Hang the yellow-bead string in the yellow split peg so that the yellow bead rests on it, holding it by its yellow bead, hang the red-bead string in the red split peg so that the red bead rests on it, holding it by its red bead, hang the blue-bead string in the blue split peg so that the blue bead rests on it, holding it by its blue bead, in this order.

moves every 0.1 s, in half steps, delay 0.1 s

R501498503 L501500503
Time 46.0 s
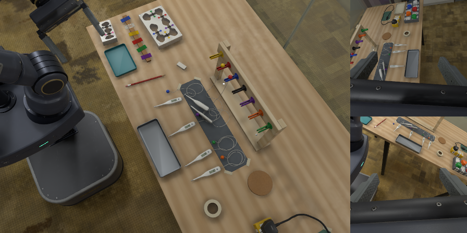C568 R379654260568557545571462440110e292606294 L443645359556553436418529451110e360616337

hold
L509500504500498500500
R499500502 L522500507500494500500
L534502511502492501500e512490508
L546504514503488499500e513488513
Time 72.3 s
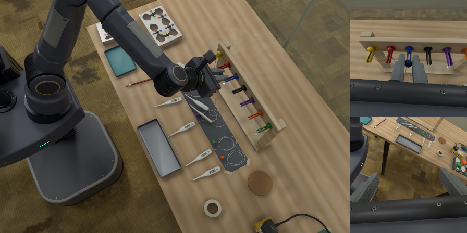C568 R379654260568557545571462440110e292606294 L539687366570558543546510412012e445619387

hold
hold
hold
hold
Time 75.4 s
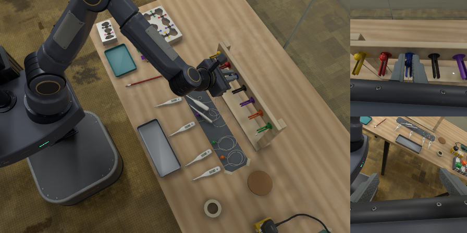C568 R379654260568557545571462440110e292606294 L549697371570558543546511412025e454627390

hold
hold
hold
hold
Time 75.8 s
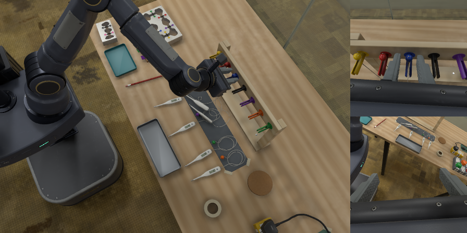C568 R379654260568557545571462440110e292606294 L549698371570558543546511412028e454627390

hold
hold
hold
hold
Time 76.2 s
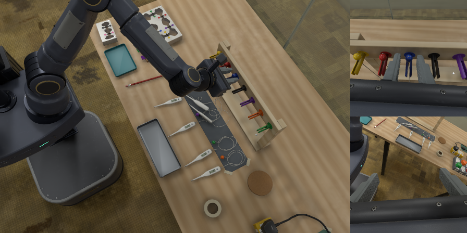C568 R379654260568557545571462440110e292606294 L549697371570558543546511412028e454627390

hold
L489490498
L480484491
L466472482
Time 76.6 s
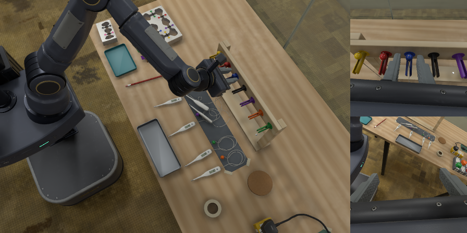C568 R379654260568557545571462441110e292606294 L547696370570558543546511412028e452626389

L455462474
L439448466
L428442461e447458486
L429442462
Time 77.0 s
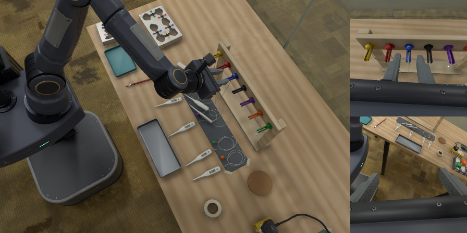C568 R379654260568557545571462441110e292606294 L535687363570557543546510412028e443618386

L439452468
L458464476500500500500
L473478486
L486490495
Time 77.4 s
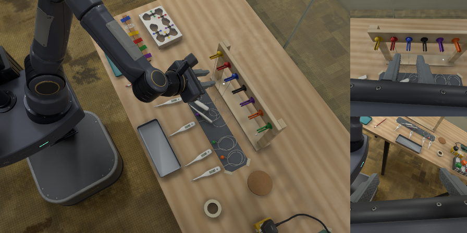C568 R379654260568557545571462441110e292606294 L526679358570557543546510412028e436612384

hold
hold
hold
L499498502
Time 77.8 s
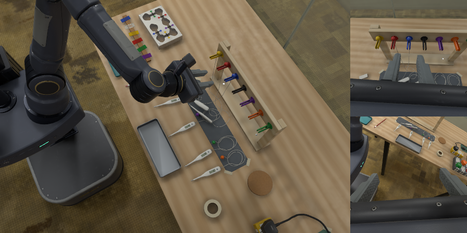C568 R379654260568557545571462440110e292606294 L526679357570557543546510412028e435612383

hold
hold
hold
hold
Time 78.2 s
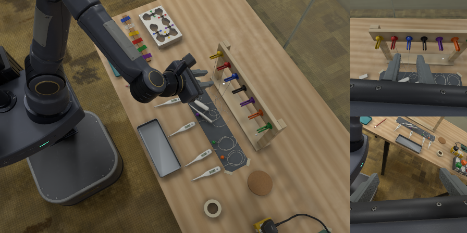C568 R379654260568557545571462440110e292606294 L526679357570557543546510412028e435612383

done
